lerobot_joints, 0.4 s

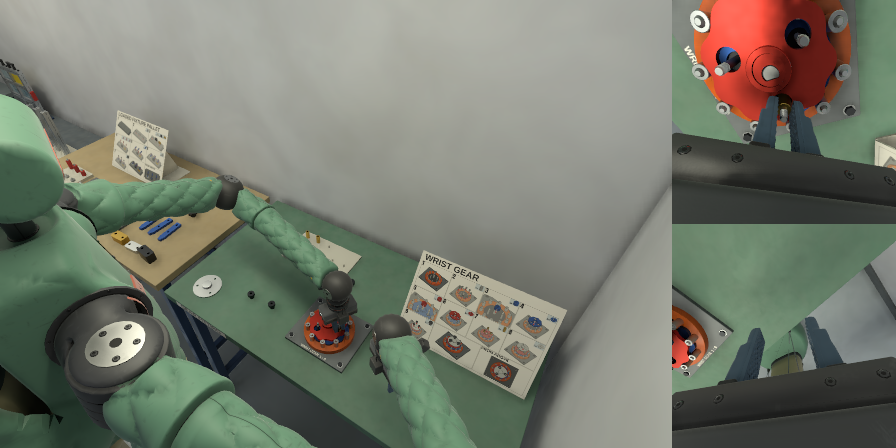R joints 83 76 -112 128 -110 69 -104, 529 -398 182, 0 0 -100, -33 -94 0, 48. L joints 64 15 -98 100 -118 81 -20, 597 -146 70, 0 0 -100, 95 -32 0, 15. Torso joints 923. Base. Camera 122 -678 1159, 50 55 -67, 73 -69 -3
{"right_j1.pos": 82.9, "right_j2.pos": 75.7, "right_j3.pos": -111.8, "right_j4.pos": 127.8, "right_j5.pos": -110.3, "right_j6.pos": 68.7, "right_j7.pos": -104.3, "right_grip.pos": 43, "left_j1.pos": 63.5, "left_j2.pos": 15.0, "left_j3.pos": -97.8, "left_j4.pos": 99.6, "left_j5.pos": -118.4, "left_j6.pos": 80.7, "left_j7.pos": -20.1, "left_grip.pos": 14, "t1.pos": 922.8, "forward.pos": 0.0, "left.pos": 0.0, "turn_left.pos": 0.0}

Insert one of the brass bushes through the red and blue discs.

{"right_j1.pos": 82.9, "right_j2.pos": 75.7, "right_j3.pos": -111.8, "right_j4.pos": 127.8, "right_j5.pos": -110.3, "right_j6.pos": 68.7, "right_j7.pos": -104.3, "right_grip.pos": 43, "left_j1.pos": 64.5, "left_j2.pos": 15.4, "left_j3.pos": -97.1, "left_j4.pos": 100.9, "left_j5.pos": -117.3, "left_j6.pos": 81.8, "left_j7.pos": -19.9, "left_grip.pos": 24, "t1.pos": 922.9, "forward.pos": -0.1, "left.pos": 0.0, "turn_left.pos": 0.0}
